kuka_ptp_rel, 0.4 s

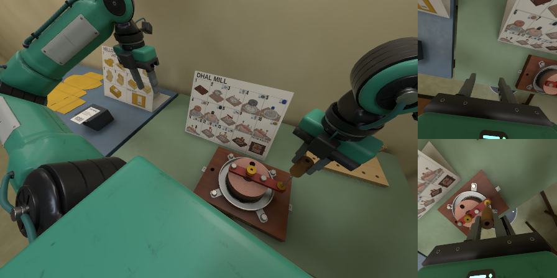R joints 112 28 -87 124 -67 90 -64, 383 -50 257, 0 0 -100, -34 -94 0, 27. L joints 135 88 -103 122 110 -116 48, 367 460 300, 0 0 -100, 17 -99 0, 53. Torso joints 560. Base. Camera 117 45 547, 54 36 -76, 56 -83 0

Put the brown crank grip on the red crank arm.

R: PTP_REL {A1 -0.47, A2 -0.13, A3 -0.36, A4 0.30, A5 -0.69, A6 -0.37, A7 0.28}
R: GRIP(0.0)
L: PTP_REL {A1 0.02, A2 0.06, A3 0.02, A4 0.03, A5 0.00, A6 -0.03, A7 -0.02}
